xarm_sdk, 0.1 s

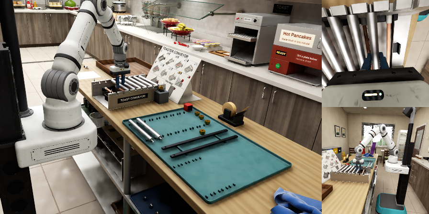R 475 385 92, 0 0 -100, -100 -9 0, 22. Base. Camera -152 -1054 635, 50 77 -39, 85 -52 6
arm.set_servo_cartesian([475.4, 385.1, 91.8, -179.8, -0.2, -85.0])
arm.set_gripper_position(171)
base.move(0.0, 0.0, 0.0)

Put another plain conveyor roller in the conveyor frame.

arm.set_servo_cartesian([474.5, 385.3, 91.6, -179.8, -0.2, -85.0])
arm.set_gripper_position(287)
base.move(0.1, 0.0, 0.0)
